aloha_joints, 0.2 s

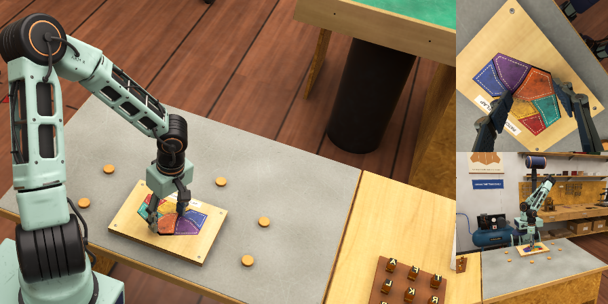R joints -39 45 -61 130 62 44 51, 381 -77 40, -1 1 -100, -88 47 1, 74. Torso joints 414. Base. Camera -469 -412 1209, 68 17 -71, 34 -94 10
[-0.677, 0.780, -1.057, 2.273, 1.087, 0.770, 0.891, 0.54, 0.414, 0.000, 0.000, 0.000]

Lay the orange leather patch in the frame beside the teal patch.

[-0.671, 0.784, -1.048, 2.274, 1.095, 0.765, 0.885, 0.50, 0.414, 0.000, 0.000, 0.000]
